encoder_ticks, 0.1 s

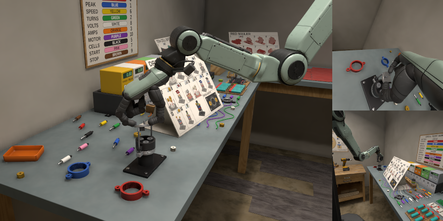R joints -70 29 82 -4 -74 6, 303 648 132, 0 0 -100, 44 90 0, 20, tips 22 29 129, 23 82 130, 8 54 76, -13 52 67. Torso joints 719. Base. Camera -332 1034 443, 76 -56 -34, -59 -81 1
1246,2377,2980,2003,1202,2120,20,22,29,129,23,82,130,8,54,76,-13,52,67,719,0,0,2048

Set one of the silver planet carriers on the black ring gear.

1247,2368,2952,1988,1243,2144,5,23,39,126,24,73,127,8,54,75,-13,52,67,719,0,0,2048
